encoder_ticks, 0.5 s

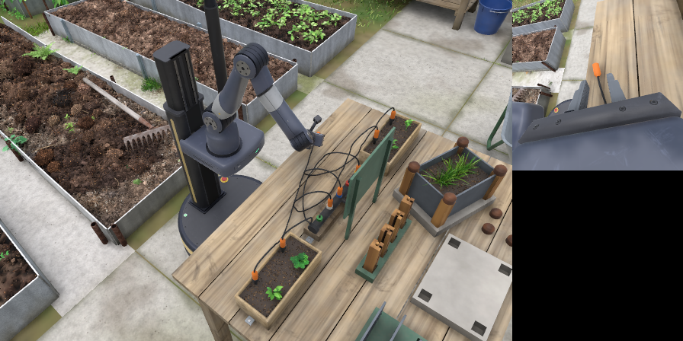R joints -6 35 104 57 68 44, 394 212 66, -22 76 -62, 96 28 0, 36. Torso joints 448. Base. Camera 1018 -818 1220, -45 48 -75, 77 63 -6
1975,2448,3229,2698,2818,2549,36,448,0,0,2048

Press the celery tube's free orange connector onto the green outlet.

1965,2462,3234,2712,2800,2534,36,448,0,0,2048
